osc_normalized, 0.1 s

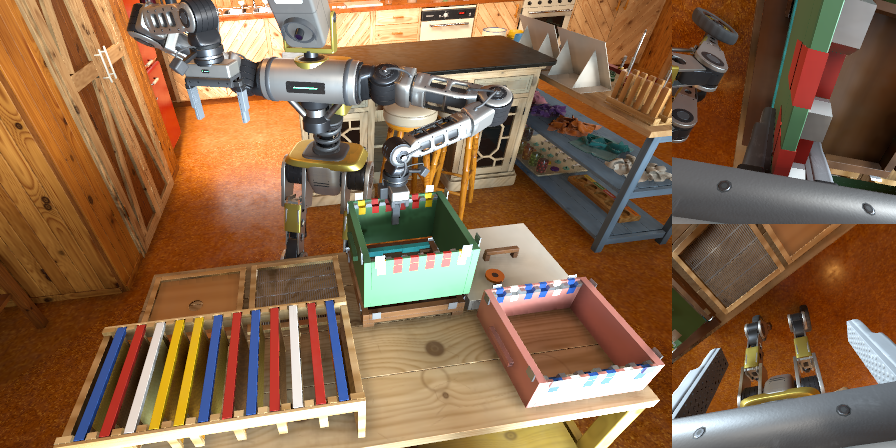R 388 -109 489, 0 0 -100, 0 -100 0, 110. L 274 296 167, 0 2 -100, 92 39 1, 17. Base. Camera 1137 387 821, -75 -23 -62, -26 96 -4

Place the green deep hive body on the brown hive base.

[0.000, 0.000, 0.000, 0.000, 0.000, 0.000, -1.00, 0.000, 0.000, 0.000, 0.000, 0.000, 0.000, 1.00, 0.000, 0.000, 0.000]
